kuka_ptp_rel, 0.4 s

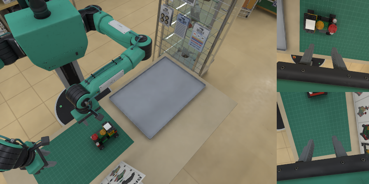R joints 110 47 -109 88 -63 78 118, 643 -263 213, -3 26 -97, 99 14 1, 46. L joints 96 11 -88 87 96 -94 85, 575 -47 204, 0 0 -100, 15 -99 0, 44. Torso joints 565. Base. Camera 977 -63 963, -45 32 -84, 56 83 1

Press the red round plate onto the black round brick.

END
